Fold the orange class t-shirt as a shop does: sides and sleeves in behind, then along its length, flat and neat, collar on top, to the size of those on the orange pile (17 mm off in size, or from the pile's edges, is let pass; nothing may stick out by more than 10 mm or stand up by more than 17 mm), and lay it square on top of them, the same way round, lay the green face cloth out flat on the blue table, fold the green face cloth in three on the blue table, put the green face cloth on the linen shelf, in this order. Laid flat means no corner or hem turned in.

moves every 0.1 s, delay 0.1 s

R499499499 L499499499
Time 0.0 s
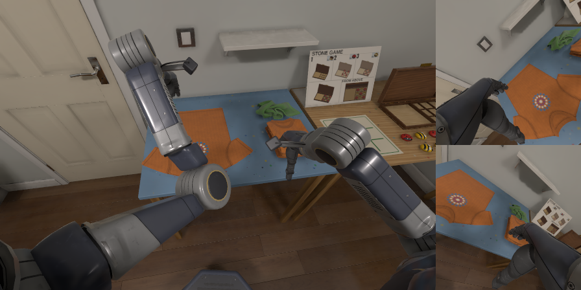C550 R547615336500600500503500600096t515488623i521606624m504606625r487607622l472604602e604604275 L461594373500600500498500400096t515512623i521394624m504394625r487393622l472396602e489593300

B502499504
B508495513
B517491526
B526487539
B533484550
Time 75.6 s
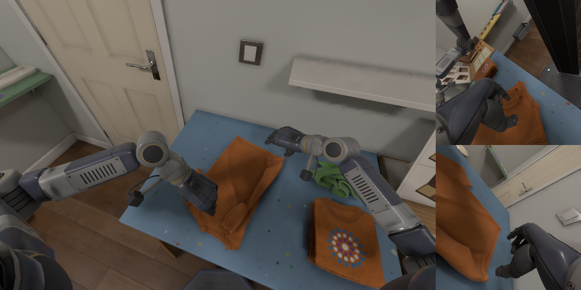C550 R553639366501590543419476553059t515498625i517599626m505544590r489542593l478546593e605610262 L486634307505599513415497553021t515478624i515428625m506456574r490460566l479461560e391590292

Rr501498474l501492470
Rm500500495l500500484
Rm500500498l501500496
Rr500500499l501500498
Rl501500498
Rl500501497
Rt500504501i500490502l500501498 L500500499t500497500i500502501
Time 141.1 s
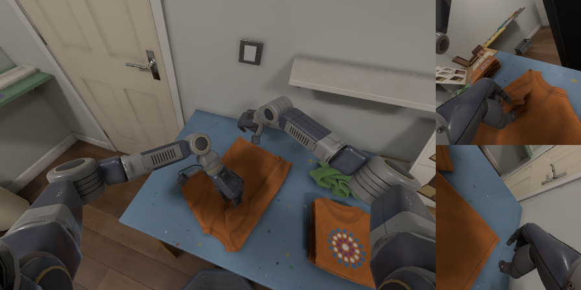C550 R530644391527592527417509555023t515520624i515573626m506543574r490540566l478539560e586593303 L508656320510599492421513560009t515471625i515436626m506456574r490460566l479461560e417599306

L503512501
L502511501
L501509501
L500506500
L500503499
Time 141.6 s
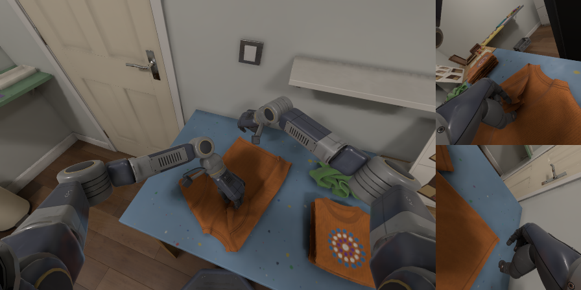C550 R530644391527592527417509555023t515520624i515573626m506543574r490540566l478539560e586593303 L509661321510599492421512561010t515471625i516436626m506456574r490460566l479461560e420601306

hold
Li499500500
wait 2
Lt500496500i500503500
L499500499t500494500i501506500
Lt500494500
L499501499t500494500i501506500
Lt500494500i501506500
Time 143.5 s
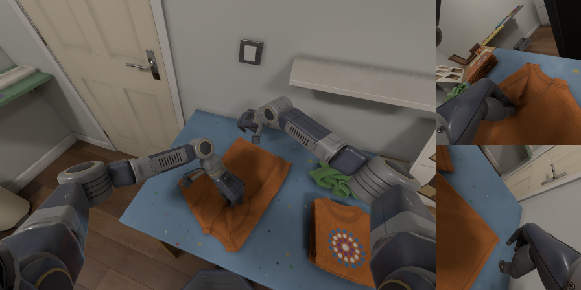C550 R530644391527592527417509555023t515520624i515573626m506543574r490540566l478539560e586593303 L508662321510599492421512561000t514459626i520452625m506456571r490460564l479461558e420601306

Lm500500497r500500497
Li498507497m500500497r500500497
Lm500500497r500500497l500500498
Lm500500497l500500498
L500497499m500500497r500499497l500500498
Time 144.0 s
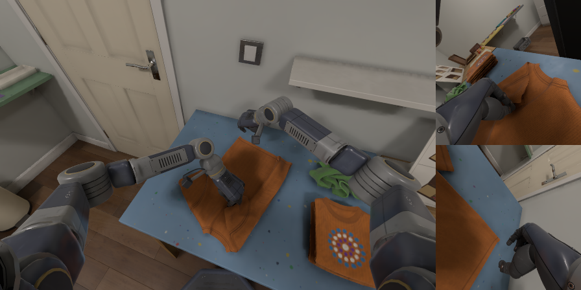C550 R530644391527592527417509555023t515520624i515573626m506543574r490540566l478539560e586593303 L509662321510599492421512561000t509455624i520456623m506456567r490460560l479461554e420601306

L501493498m500500497l500499498
L501490498501500500500
L501488498m500499498r499499499e499492505
L501487499l500499499
L501489499r499499499
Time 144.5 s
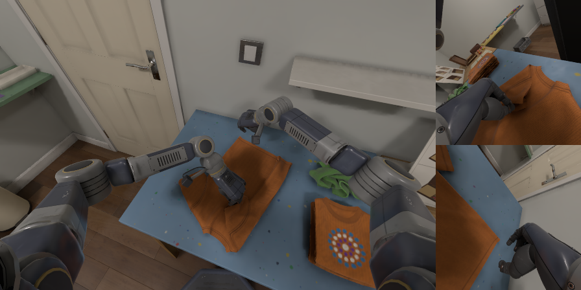C550 R530644391527592527417509555023t515520624i515573626m506543574r490540566l478539560e586593303 L509658320510599493421512561000t509455624i519456623m506455564r490459557l479460552e419598307

L501491498m500500499r500499499l500499499
L501493499r500498499
Lt506501501i497493502
Lt506502501m500501504r500501504l501501503
Lm500501507r500502506l501502505
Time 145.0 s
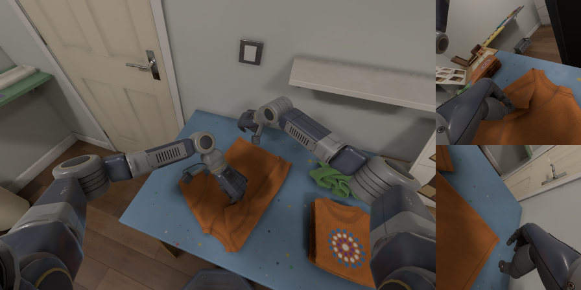C550 R530644391527592527417509555023t515520624i515573626m506543574r490540566l478539560e586593303 L510654320510599493421512561000t508456624i518454624m506455563r490457556l478459551e419597308

Lt507500500i499496501m500501508r500502507l501502506
Lt507500500i500495502m500500506r500501505l500501505
Lt506500500m500500504r500500504
Lm500500503l500500502
Lt506496499i501499500
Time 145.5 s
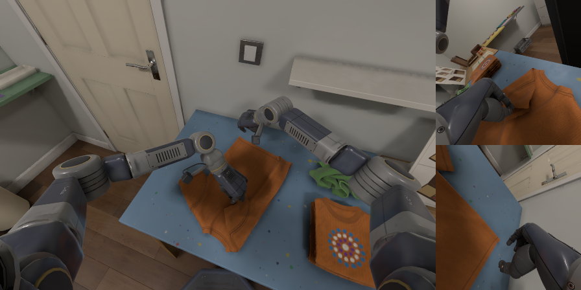C550 R530644391527592527417509555023t515520624i515573626m506543574r490540566l478539560e586593303 L510654320510599493421512561000t508457624i518453624m506456572r490460565l479461558e419598308

Ri500501500 L499499499i501500500m500500499r500500499l500500499
R500500499501500501500 L496496502501500501500t505501500i500496501l500500499
R499502499502500502500 L490492506502499502500t505513501i499484503m500500499r500501500l501500500
R497504500503500504500 L484489510502498503500t504524501i499474502m500500502r500500502l500500501
R497505500503500505500 L480488513503498504500t503524501i499475501r500500502l500500502
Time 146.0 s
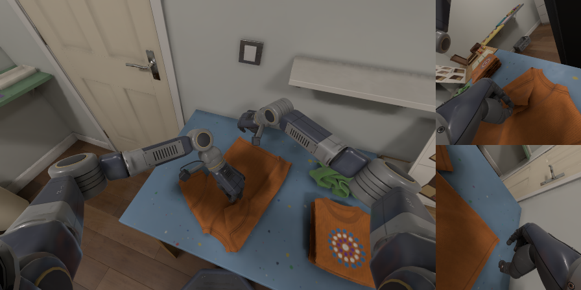C550 R529645391524593529416505555024t515520624i515574626m506543574r490540566l478539560e586595302 L506652323507600495420508560004t513467624i518440627m506456573r490460565l479461559e416595308

R497506500503500504500 L477489516503498505500t501515500i498485499l500500501e490485503
R497506500503500503500 L476491516502498504500e490486502
R496507500503500503500 L476493516502498503500t501501500
R497507501 L476496515502499502500t501500500i499500500
R497507501501500501500 L476499515
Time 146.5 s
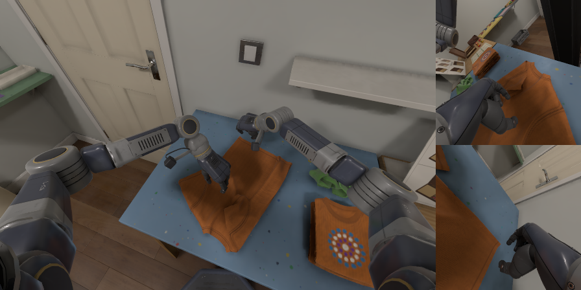C550 R528649392519593533416497555024t515520624i515574626m506543574r490540566l478539560e586599299 L492647332501600500418501557026t514481624i516425626m506456574r490460566l479461560e410590307

R496507500 L476501516t501499500i499501500
R496507500 L476505515
R497506501 L476508515e496498499
R498506501 L477510514
R498506500 L479512512
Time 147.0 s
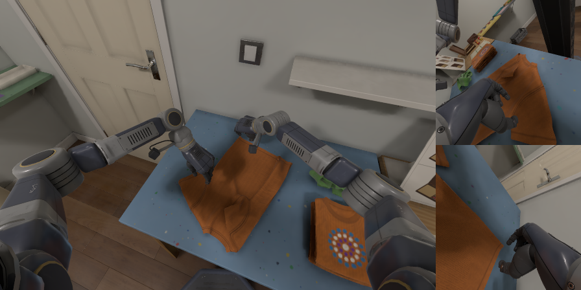C550 R526653393518593533416497555024t515520624i515574626m506543574r490540566l478539560e584600300 L479650341501600500418500557024t514481624i515426626m506456574r490460566l479461560e407589305

R498505500 L483512510
R498504500 L487510508
L493506504
hold
hold
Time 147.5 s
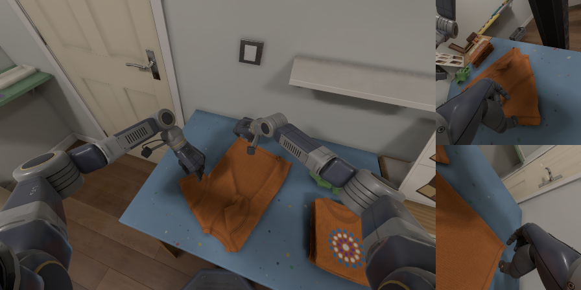C550 R525655393518592533416497555024t515520624i515574626m506543574r490540566l478539560e583601300 L473655345501600500418501557024t515481624i515426626m506456574r490460566l479461560e407591304

hold
hold
R500506499 L499505499
R499512499 L499512499500500501500
R498515499 L500515498
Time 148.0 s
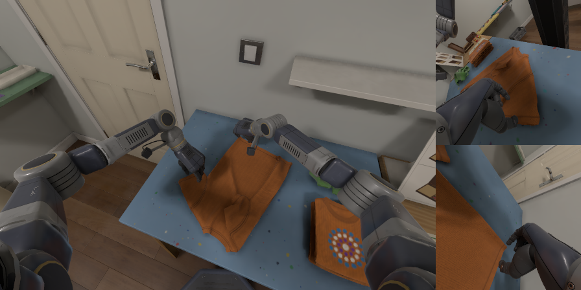C550 R525658393518593533416497555024t515520624i515574626m506543574r490540566l478539560e582602300 L473658345500600500418500557024t515481624i515426626m506456574r490460566l479461560e407592304

R498513500500500501500 L500513499e505503501
R500508499 L500508499500499500500
hold
hold
hold
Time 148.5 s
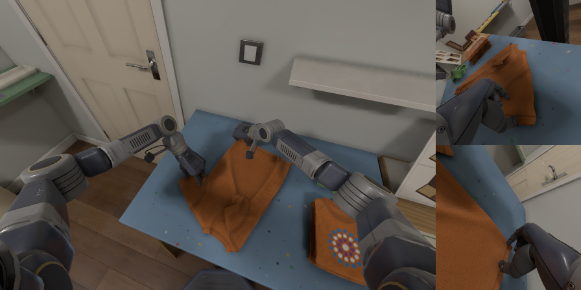C550 R525662394517593533416496555024t515520624i515574626m506543574r490540566l478539560e580603299 L473662345500600500418500557024t515481624i515426626m506456574r490460566l479461560e408593304

hold
hold
hold
Ri500500499 L500498499
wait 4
Rt500501500
Rt500506499i500496500m500500499r500500499l501500499 L500500499
R500500499t501510498i501492499m500500497r500500497l501500497 L500501499
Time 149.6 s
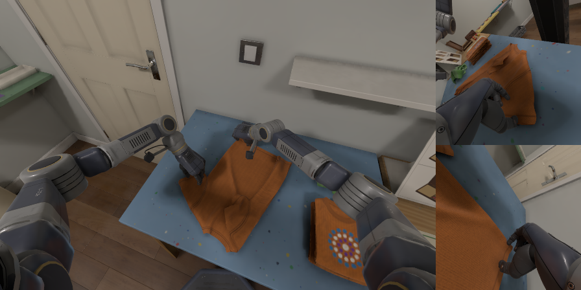C550 R525662394517593533416496555022t515521624i515573625m506543574r490540566l478539560e580603299 L473662345500600500418500557024t515481624i515426626m506456574r490460566l479461560e408593304

R500501500t501510499i501491499 L500502499
R500502500t500495501i500504501m500500501r500500501l500500501 L500502499
R500502499l500500502 L500502499
R500501499t499491501i499507501 L500502499
R501502499t500493501r500500501
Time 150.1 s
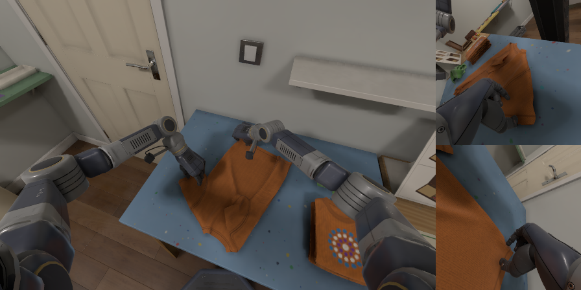C550 R525663394517593533416496555021t515523624i515574625m506543574r490540565l479539559e580603300 L473663345500600499418500557024t514481624i515426626m506456574r490460566l479461560e409594304

hold
Rt501495501 Lt501500500
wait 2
Rt502496500
Rt501504500i500495500 Lt501495500i500506500
Rt501505500
Ri500495500 L500501499t500496500
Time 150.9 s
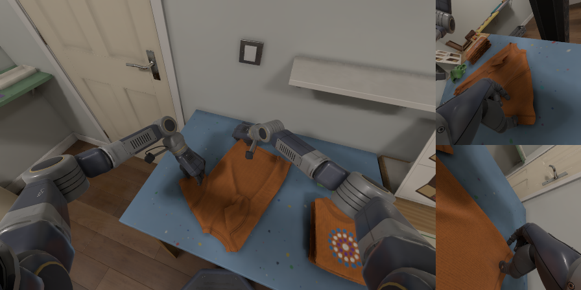C550 R525663395517593533416496555021t514521624i515571625m506543574r490540566l479539559e580603300 L473663345500600500418500557020t515478624i515429626m506456574r490460566l479461560e409594305

Rt501505500i500495500 Lt500496500i500506500
R500502499t502505500i500495500 Li500506500
Ri500495500 L499502500t500496500i500506500
R500502499t502505500i500495500 Lt500496500i501507500
Rt502505500i500495500 L499501500t500496500i501507500
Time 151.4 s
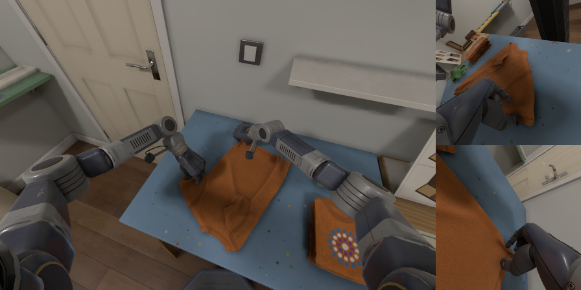C550 R525663395518593533416496555013t513526624i515564626m506543574r490540566l479539559e579603300 L473663345500600499418500557013t515473624i515435626m506456574r490460566l479461560e409594305

Rt502505500i501495500 Lt500496500i501508499
Rt502505500i501494500 Lt500496500i501508499
Rt502506500i501494500 Lt500496500i501507500
R500502499t502506500i500494500 L500502499t500496500
Rt502506500i500494500 Lt500495500i501506500
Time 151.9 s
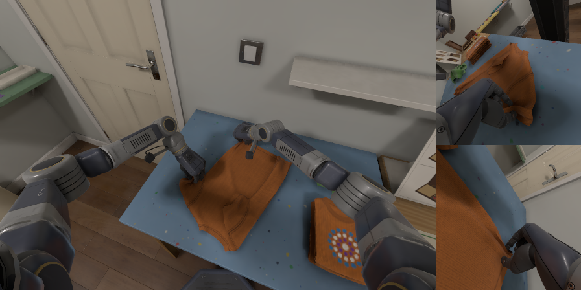C550 R525663395517593533416496555004t513531625i516557626m506543574r490540566l479539559e579603300 L473663345500600500418500557003t515468624i516444626m506456574r490460566l479461560e409594305

Rt502506500i501493499 L499501499t500495500i501507498
R500503499t502506500i501493499 Lt500495500i501508498
Rt502506500i501493498 Lt500494500
Rt502507499 L500502499t500498499
Rt502505499 Lt501492498i502509497m500500499r500500499l500500499
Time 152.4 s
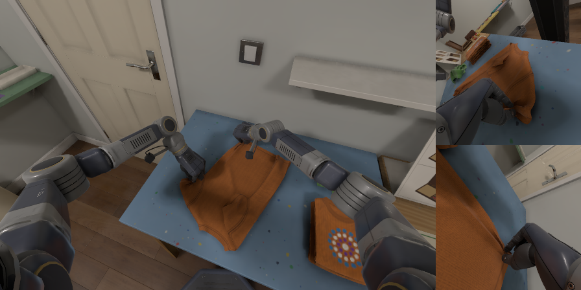C550 R525663395517593533417496555000t513536625i517552626m506543574r490540566l479539559e579603300 L473663345500600500418500557000t515465625i517449625m506456574r490460566l479461560e409594305

R501502499t503511497i502490497m500500499r500500499l500500499 Lt502487495i503515494m500500497r500500497l500500497
Rt504516494i503485494m500500497r500500497l500500497 Lt502484494i503517492l501500497
Rt504518494i503483493l501500497 L499501499m500500497r500500497
R500502498m500500497r500500497 Li497515493m500500497r500500497l501499497
Rm500500497r500500497l501501498 L500501499m500500497
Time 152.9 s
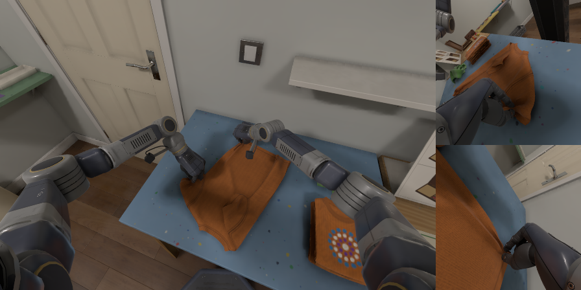C550 R525663395517593533417496555000t513537625i518551626m506543571r490540563l479539557e579603300 L473663345499600500418500557000t512464624i517451625m506456570r490460562l479461556e409594305

Rm500500497l500500498 Lm500500497r500500497
Rm500500497r500500497l500500498 Lm500500497r500500497l500500498
Rm500500497r500500497l500500498 Lm500500497l500500498
Rm500500497l500501498 Lm500500497r500499497l500500498
Rm500500497r500501498l500501498 Lm500500497l500499498
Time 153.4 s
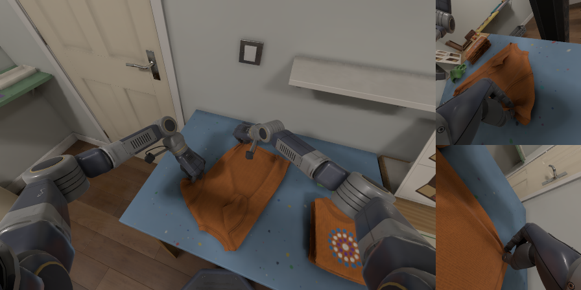C550 R525663395517593533416496555000t513537625i517551626m507543566r490540559l479540553e579603300 L473663345500600500418500557000t512465624i518451625m506456566r490460558l479460553e409594305

Rm500500497l500501498
Rm500501498r500501498 Lm500499498r499499499
Rr499501499l500501499 Ll500499499
Rm500501499r499501499 Lr499499499
Rr499501499 Lr500499499
Rr500502499
hold
Lr500499500
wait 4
R500501499 L498500500
R499500500 L496499501
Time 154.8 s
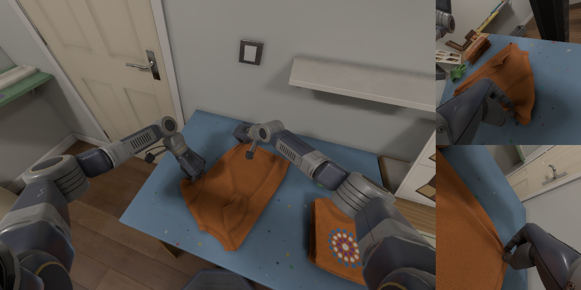C550 R525663395517593533416496555000t513537625i517551626m507545563r490543556l478542551e579603300 L473663345500600500418500557000t512465624i518451625m506455563r490457556l478458550e409594305

R498498500499500499500 L494497501
R497496500 L494495501
R497495501 L494494501501501500500
R498495501 L494494501
R498496500t503517494 L495495501
